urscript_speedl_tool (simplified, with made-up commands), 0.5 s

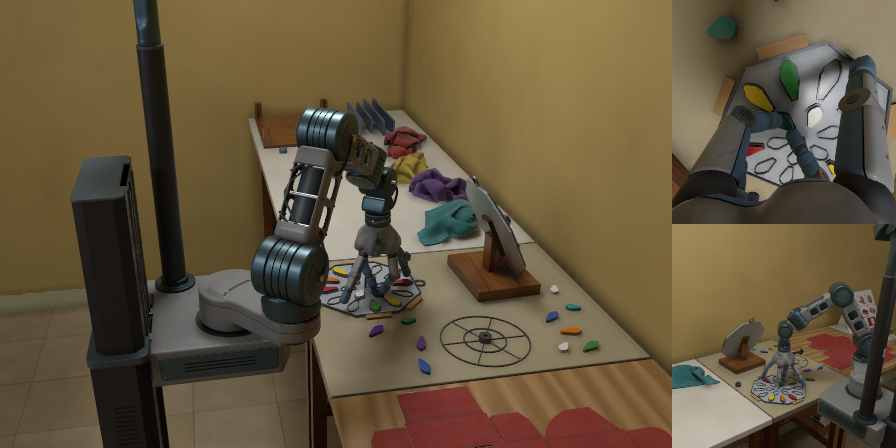R 99 853 1511, 3 100 -3, -67 4 75, 14, tips 0 -16 157, 109 0 150, 0 17 157, -97 0 156. Base. Camera 884, 0 42 91, 100 0 0

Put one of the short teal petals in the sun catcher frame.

speedl(in_tool([0.000, 0.000, 0.002, -0.06, -0.01, 0.00]), a=5)
rq_move(255)
set_thumb([0.000, -0.003, 0.000])
set_index([0.007, 0.000, -0.006])
set_middle([0.000, 0.004, 0.001])
set_ring([-0.013, 0.000, -0.006])
set_base([0.000, 0.000, 0.000])
